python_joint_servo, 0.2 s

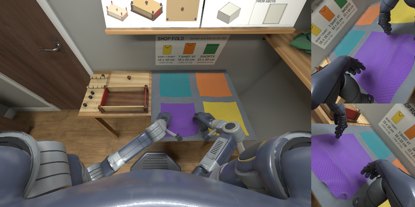R joints 57 -18 -14 111 32 -79 -71, 332 -264 55, 3 1 -100, 91 41 3, 63, tips 14 6 124, 22 85 127, 4 83 126, -13 86 122, -29 86 110. L joints -60 -4 5 101 -20 -63 33, 332 -65 55, 3 -2 -100, -90 42 -3, 68, tips 13 -5 125, 23 -88 127, 3 -87 127, -13 -90 122, -28 -85 110. Torso joints 660. Base. Head 0 60. Camera 98 0 724, 50 0 -87, 0 -100 0
right.servo_j([1.002, -0.322, -0.250, 1.939, 0.555, -1.379, -1.233])
right.gripper.move(0.063)
right.move_thumb(0.014, 0.006, 0.124)
right.move_index(0.022, 0.085, 0.127)
right.move_middle(0.004, 0.083, 0.126)
right.move_ring(-0.013, 0.086, 0.122)
right.move_little(-0.029, 0.086, 0.110)
left.servo_j([-1.050, -0.062, 0.094, 1.754, -0.348, -1.105, 0.583])
left.gripper.move(0.068)
left.move_thumb(0.013, -0.005, 0.125)
left.move_index(0.023, -0.088, 0.127)
left.move_middle(0.003, -0.087, 0.127)
left.move_ring(-0.013, -0.090, 0.122)
left.move_little(-0.028, -0.085, 0.110)
torso.move(0.660)
base.move(0.000, 0.000, 0.000)
head.move(0.001, 1.048)

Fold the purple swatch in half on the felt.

right.servo_j([0.973, -0.227, -0.296, 1.902, 0.551, -1.417, -1.175])
right.gripper.move(0.077)
right.move_thumb(0.014, 0.001, 0.124)
right.move_index(0.022, 0.093, 0.126)
right.move_middle(0.004, 0.092, 0.126)
right.move_ring(-0.013, 0.093, 0.121)
right.move_little(-0.027, 0.094, 0.108)
left.servo_j([-1.007, -0.022, 0.139, 1.742, -0.257, -1.090, 0.422])
left.gripper.move(0.076)
left.move_thumb(0.014, -0.001, 0.124)
left.move_index(0.021, -0.093, 0.126)
left.move_middle(0.004, -0.092, 0.126)
left.move_ring(-0.013, -0.093, 0.122)
left.move_little(-0.028, -0.094, 0.108)
